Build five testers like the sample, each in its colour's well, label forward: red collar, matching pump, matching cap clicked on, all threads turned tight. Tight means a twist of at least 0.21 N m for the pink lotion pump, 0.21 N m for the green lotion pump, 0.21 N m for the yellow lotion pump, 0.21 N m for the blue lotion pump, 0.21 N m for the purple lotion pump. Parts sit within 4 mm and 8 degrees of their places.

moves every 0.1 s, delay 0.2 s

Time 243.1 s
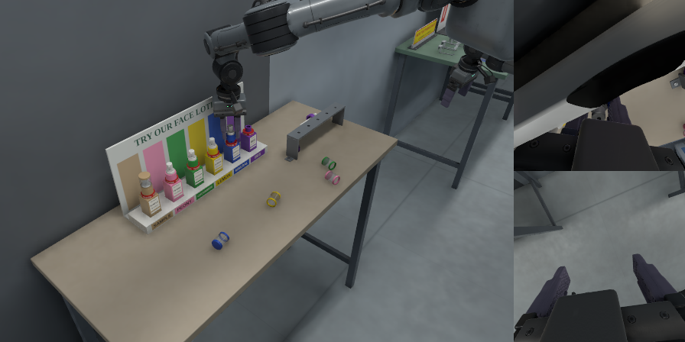C537 R678672581498598520578489561094e732625497 L484671517500600500600500495029e511568458

L500503499500552500500
L500503499500551500500
L500503500500551501500
L500503500500548501510
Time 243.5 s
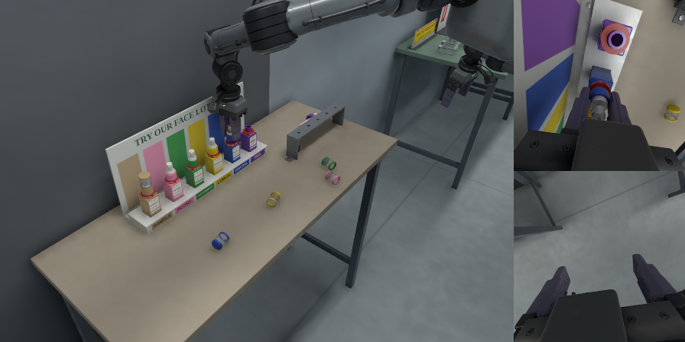C537 R678672581498598520578489561094e732625497 L484671517501600500568500427029e511567458

L500503500500530500508
L500503500500511500500
hold
L500500500500498500500
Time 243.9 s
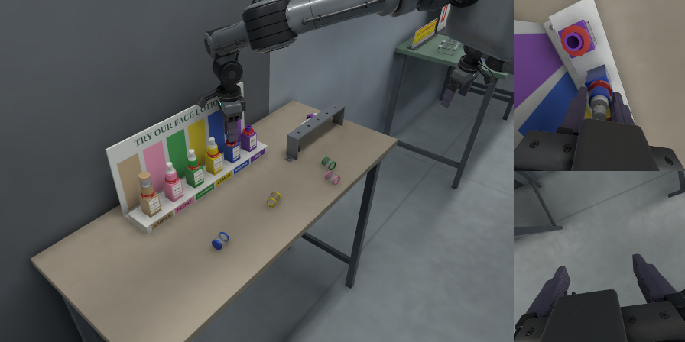C537 R678672581498598520578489561094e732625497 L484671517500600500529500404039e511567459

L500500500500484500500
L500500500500469500500
L500500501500457500500
L500500500500448500500
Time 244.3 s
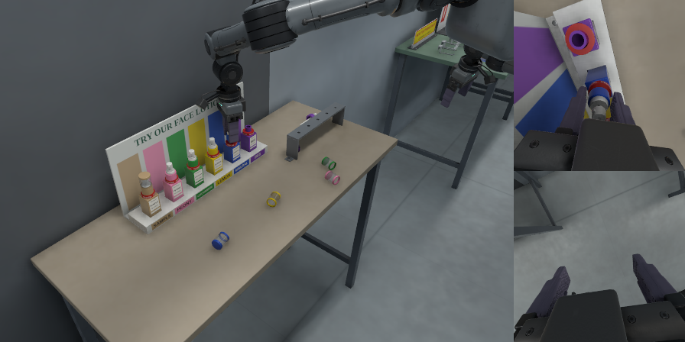C537 R678672581498598520578489561094e732625497 L484671517500600500551500414037e511568459

L500500500500444500500
L500501500500444500500
L500500500500444500500e500500500
L500500500500444500500
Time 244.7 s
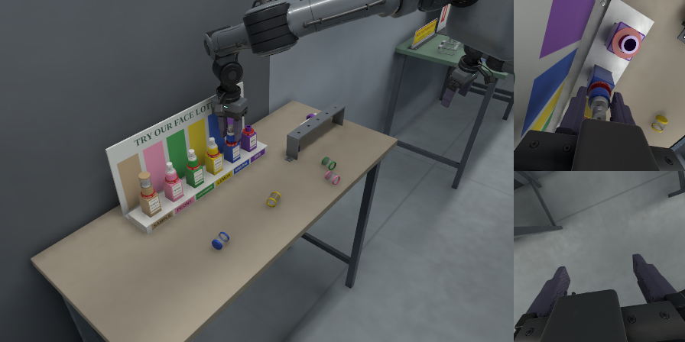C537 R678672581498598520578489561094e732625497 L484671517500600500598500478037e512569458

L500500500500444500500
L501501499499444500500
L500500500500444500500
L499500501500444500500
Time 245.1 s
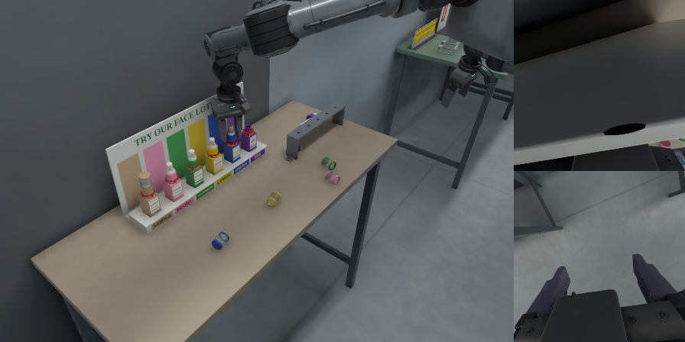C537 R678672581498598520578489561094e732625497 L484671517500600500581500559037e512570458

L499500500500444500500
L500500500500448500479
L501500500500467500500
hold
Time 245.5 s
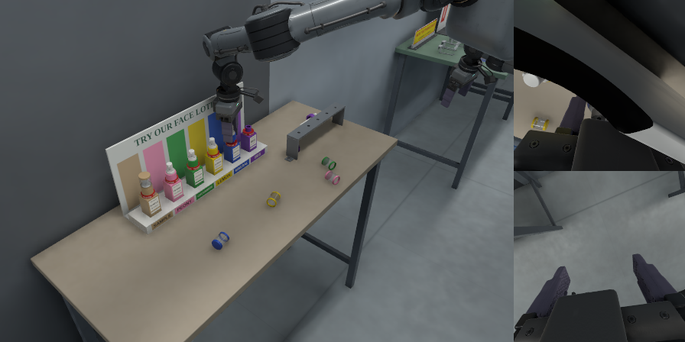C537 R678672581498598520578489561094e732625497 L484671517500600500511500599037e512572457

hold
hold
hold
L500500500500502500500
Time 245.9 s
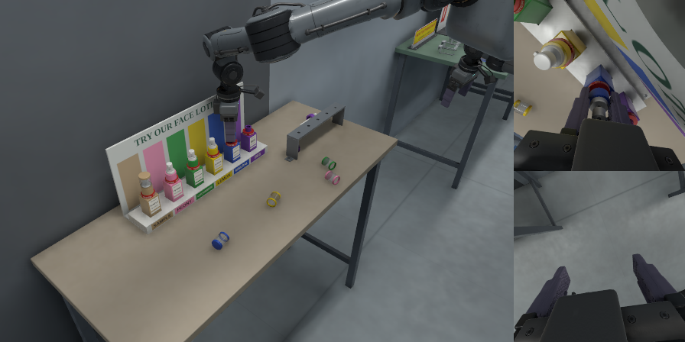C537 R678672581498598520578489561094e732625497 L484671517500600500501500600029e513572457

L500500500500515500500
L500500500500531500500
L500500499500544500500
L500500499499552500500
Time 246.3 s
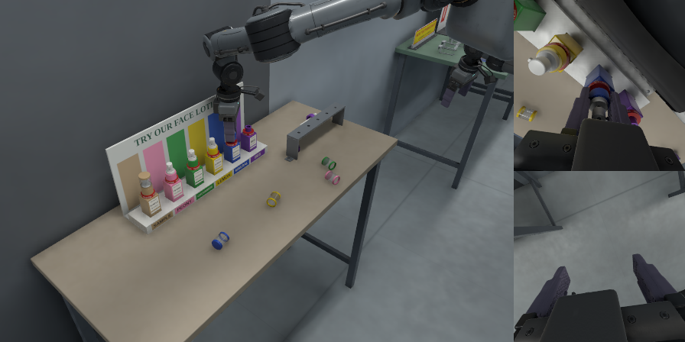C537 R678672581498598520578489561094e732625497 L484671518500600500524500597029e512571457

L500500499499555500500
L500500499500556500500
L500500499500556500500
L500500499499556500500
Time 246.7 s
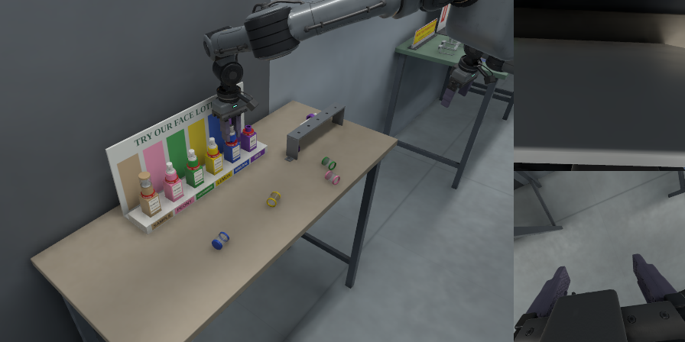C537 R678672581498598520578489561094e732625497 L484671517500600501587499549029e512570458

L500500499499556500500e498494503
L500500499500557500500
L499500499500557500500
L500500500500556501500
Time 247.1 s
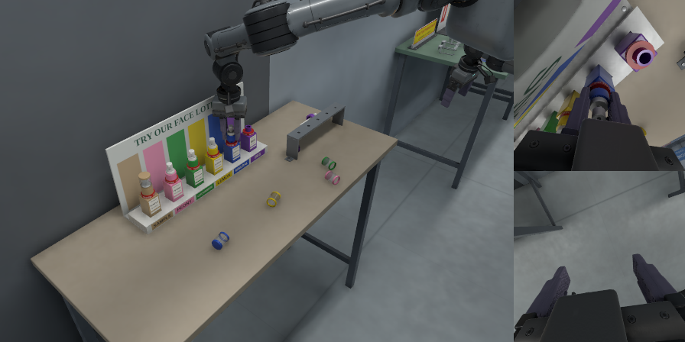C537 R678672581498598520578489561094e732625497 L484672517501600500594500466029e511568459

L500500500500556501500
L499500500500552500510
L499500500500533500508
hold
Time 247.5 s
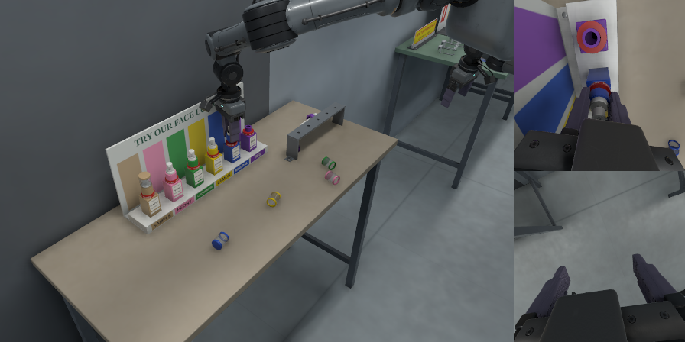C537 R678672581498598520578489561094e732625497 L484672517501600500538500408029e511567459

hold
hold
hold
L500500500500498500500
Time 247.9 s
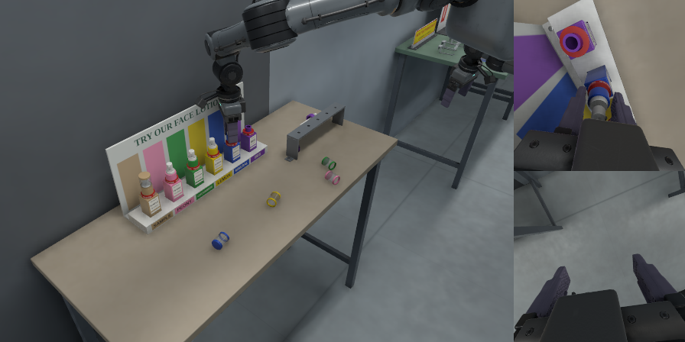C537 R678672581498598520578489561094e732625497 L484672517500600500529500404037e511567459

L500500500500485500500
L500500500500469500500
L501500500500456500500
L501500500500448500500
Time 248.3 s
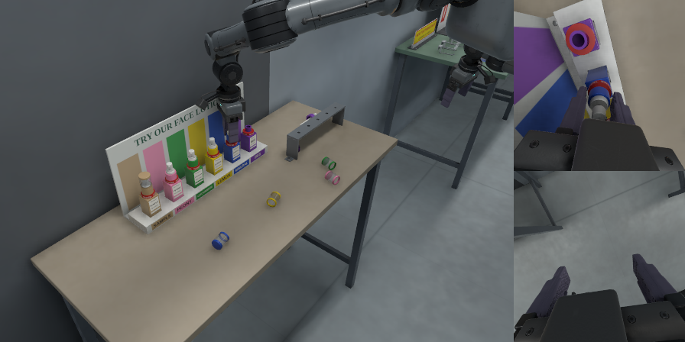C537 R678672581498598520578489561094e732625497 L484672517500600500551500414037e511567459

L500500500500445500500
L499500500500444500500
L500501500500444500500
L500500500500444500500
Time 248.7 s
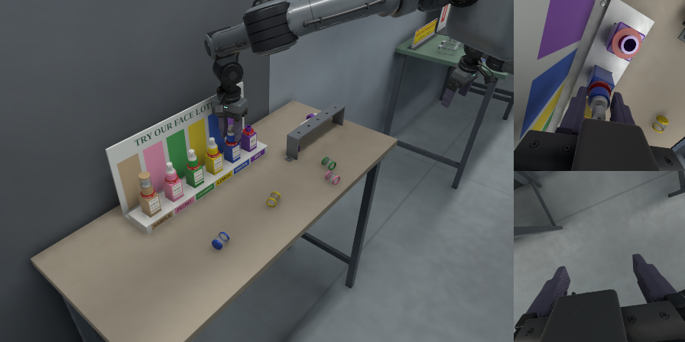C537 R678672581498598520578489561094e732625497 L484672517500600500598500478037e512569458

L500500500500444500500
L500500500500444500500
L500500500500444500500e500501501
L500500500500444500500
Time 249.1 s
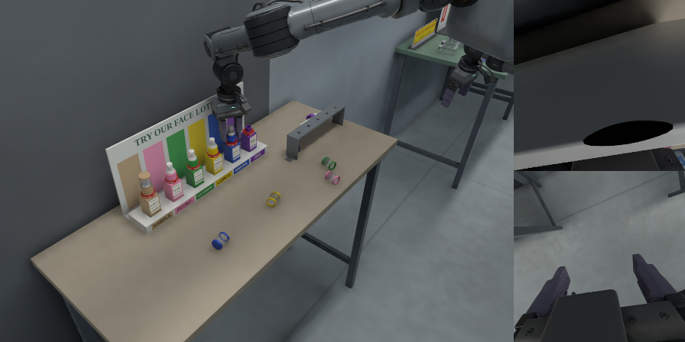C537 R678672581498598520578489561094e732625497 L484672517500600500581500559037e512570458

L499499500500443500500
L500500500500447500480
L501500500500468500500
L501501500500489500500
